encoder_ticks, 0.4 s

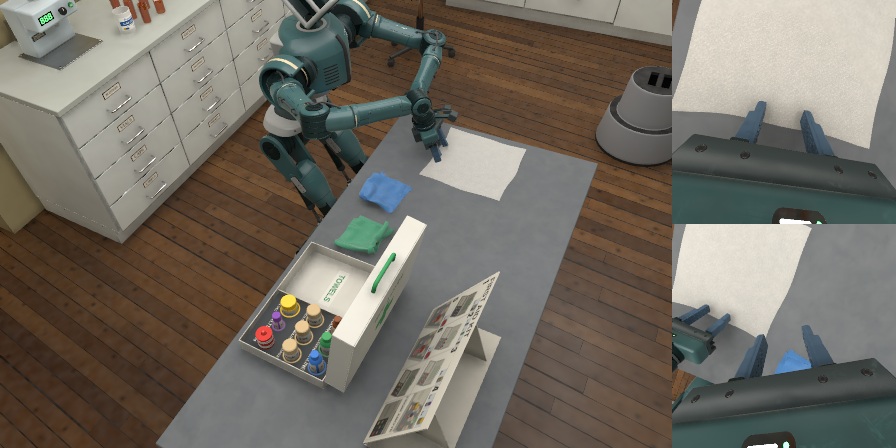R joints 107 40 -105 90 -80 70 13, 554 -168 161, 23 18 -96, 57 -82 -2, 49. L joints 75 19 -92 100 -136 82 85, 507 17 17, 51 -1 -86, 0 -100 0, 49. Torso joints 328. Base. Camera 1024 -1455 1343, -38 56 -74, 87 49 -8
3268,2505,857,3070,1139,2844,2200,49,2896,2263,1004,3182,499,2980,3012,49,328,0,0,2048

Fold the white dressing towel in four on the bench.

3257,2430,840,3015,1120,2843,2345,49,2894,2274,1004,3256,556,3026,3051,49,327,0,0,2048
